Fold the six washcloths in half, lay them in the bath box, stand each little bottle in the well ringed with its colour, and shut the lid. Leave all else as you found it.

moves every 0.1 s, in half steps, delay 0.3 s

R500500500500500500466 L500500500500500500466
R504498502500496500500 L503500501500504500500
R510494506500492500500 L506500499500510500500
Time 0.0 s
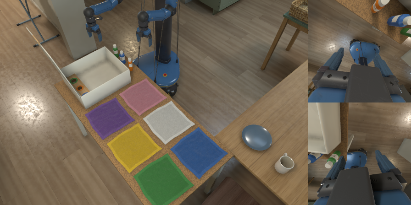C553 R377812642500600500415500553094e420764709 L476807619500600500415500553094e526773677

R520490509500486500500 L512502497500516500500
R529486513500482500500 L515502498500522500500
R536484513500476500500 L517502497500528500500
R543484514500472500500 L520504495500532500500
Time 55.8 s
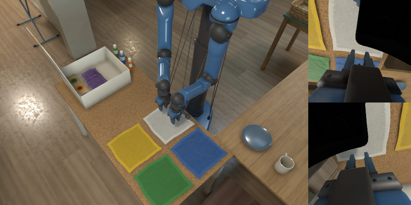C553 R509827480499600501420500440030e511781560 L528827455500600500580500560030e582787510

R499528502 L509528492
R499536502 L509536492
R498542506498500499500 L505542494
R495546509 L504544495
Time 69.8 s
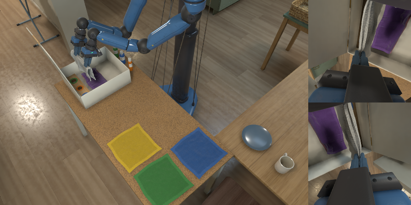C553 R360788567464589471431454445007e442777615 L382788539464589471570546555007e480757553

R499560494503500497500 L499560494501498498500
R498558499 L500558497501500498500
R500552500501500498500 L500552500501500498500
R502544501 L500544500501500498500
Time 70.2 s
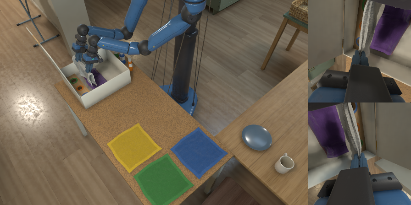C553 R360798564466590473430456443007e445778614 L383798536466590473570544557007e481758551

R500534500 L500534500
R499526502500500500500 L500526500501500498500
R500520503 L503520503
R505516504 L503516503
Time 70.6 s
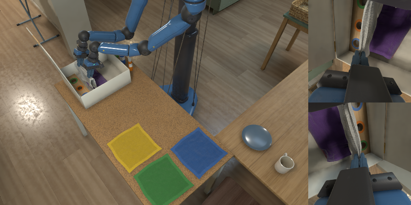C553 R360811564468591474429459443007e447779615 L382811536468591474571542557007e481758550

R508518506 L508520506
R511524509 L511524509
R515530513501500498500 L517528511
R520530517 L521530515
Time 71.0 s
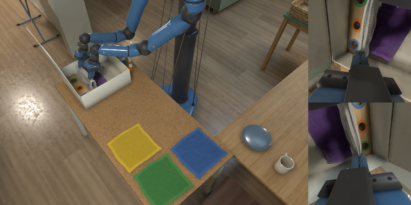C553 R360815565468591474429459443007e448780616 L383816537468591474571541558007e481758550

R523528519 L523528519
R525526520 L525526520
R526524522 L527526520
R526524522499500502500 L527526520499500502500
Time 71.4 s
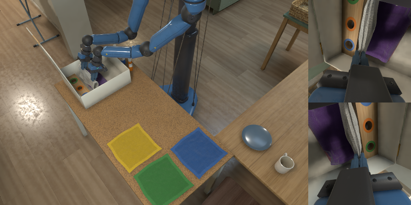C553 R364822568469592475429460442007e452781618 L387822540468591474571541558007e484761551

R525526520 L525524520
R525526520500500503500 L525526520499500502500
R526526522 L525524520
R527524520499500502500 L527526520499500502500
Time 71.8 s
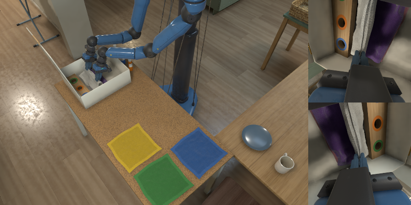C553 R370828572468591474429459443007e458784622 L392828544468591474571541557007e490766553

R524520518 L524522518
R520518517 L521518515
R515514513 L515514513
R511510509 L511510509
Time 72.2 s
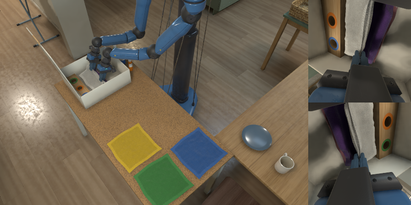C553 R375834577467591474430458443007e466786626 L398834549467591473570542557007e495770555

R506506505 L506504505
hold
hold
hold
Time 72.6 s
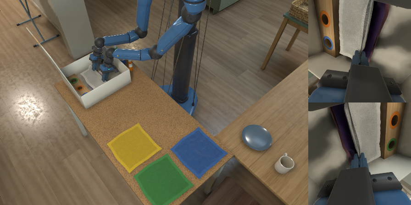C553 R378836579467591474430458443007e470787628 L401836551467591473570543557007e499773556

R500498500500500500523 L500500500500500500523
hold
hold
R500500500
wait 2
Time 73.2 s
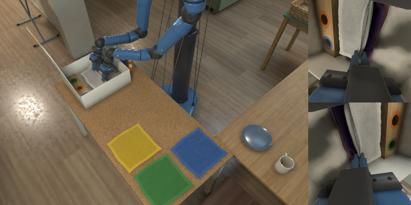C553 R378836579467591474429458443007e470787628 L401837551467591473571542557018e499773556

hold
hold
R506498505 L507498504
R518498515 L520498514
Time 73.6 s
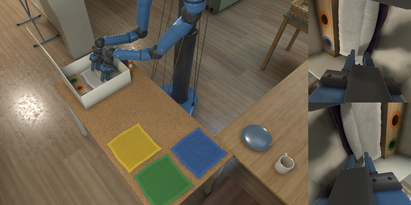C553 R378837579467591474430458443030e470787628 L401837551467591473570542557030e499773556

R528486523501500498500 L528488523501500498500
R532468527503500497500 L532468527504500495500
R526446519505500494500 L527446520505500494500
R511428506506500492500 L511426506506500492500
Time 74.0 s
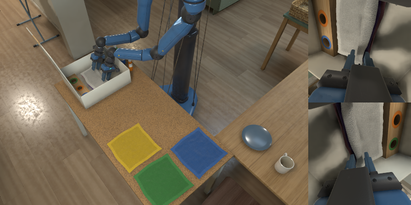C553 R381836581467591474429458443030e472787629 L404836553467591473571542557030e501774556

R499416489506500492500 L499418492506500492500
R496418476506500492500 L496418476506500492500
R503426461506500492500 L502426460505500491500
R515436445506500492500 L513434446504500493500
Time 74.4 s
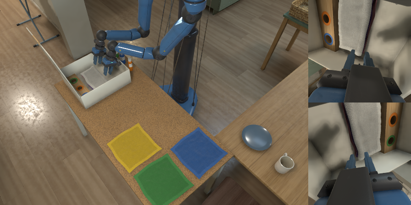C553 R385823585471593477428463442030e474787630 L408823556471593477572537559030e504776557

R523454431505500494500 L522454433505500494500
R525476422505500494500 L524478421505500494500
R523494415505500491500 L525494414506500492500
R520500413505500491500 L522500414506500492500
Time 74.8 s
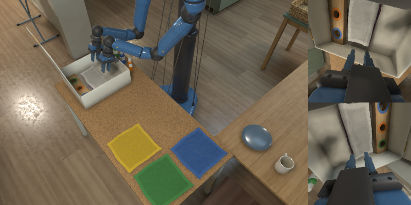C553 R387808575476595481426470440030e464785624 L409807547476595481574531560030e500774553

R520502413506500492500 L520504413505498491500
R520502416506500492500 L522502414505498491500
R520500416504500493500 L520500416505500494500
R522500414504500493500 L519500414505500494500
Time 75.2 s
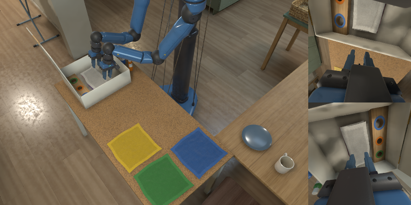C553 R392806556482597486424477439030e458782614 L415806528481597486576523561030e501774545

R522500414505498494500 L519502414505500494500
R519502414505498494500 L519502414504500493500
R519502414504500493500 L519502414505500491500
R519502414504500493500 L519504414506500492500
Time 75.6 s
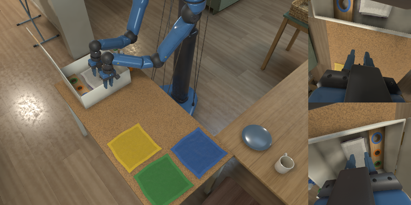C553 R397807537487599490423484438030e453777602 L419806509487599490577516562030e500773537

R517506413506500492500 L519506414506500492500
R518508416506500492500 L519506414506500492500
R517508420504500493500 L517508420505500494500
R513508428504500493500 L515508429504500493500
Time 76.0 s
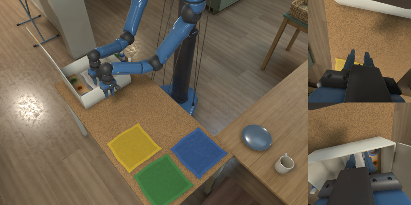C553 R400807520492599494423490437030e449768587 L423807492492600494577510562030e498769527

R512506442504500495500 L512506442502500494500
R509504458503500497500 L507504457503500497500
R506504474 L506502474
hold
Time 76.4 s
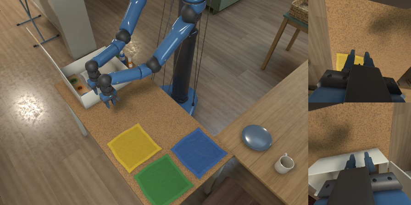C553 R404809500498600499422498437030e445754572 L427809472499600499578502563030e495763516

R500498500498500499500 L500500500
hold
hold
hold
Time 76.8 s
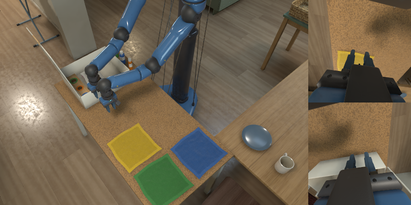C553 R405810495499600500422500437030e444745565 L428810467500600500578500563030e494760512

hold
B500505500
B500514500
B500525500
R505500494502500501500 B500534500
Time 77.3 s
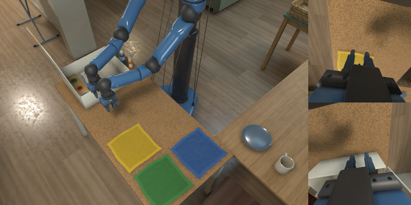C553 R405810496500600500422500437030e443745566 L427810468500600500578500563030e494760512

B500542500
B500549501
B500553501
B500556500
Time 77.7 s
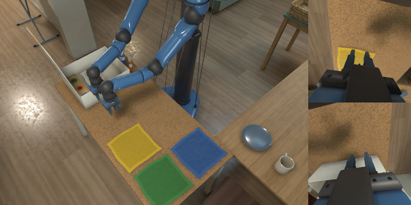C553 R410810489500600500422500437030e449745558 L433810461500600499578500563030e500760505

B500557500
B500557500
B500555500
B500551500
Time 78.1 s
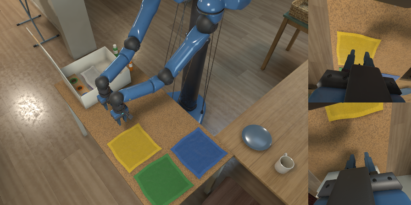C553 R426810470500600500422500437030e464744540 L448810442500600500578500563030e514760487

B500545501
B500538501
B500530500
B500520500
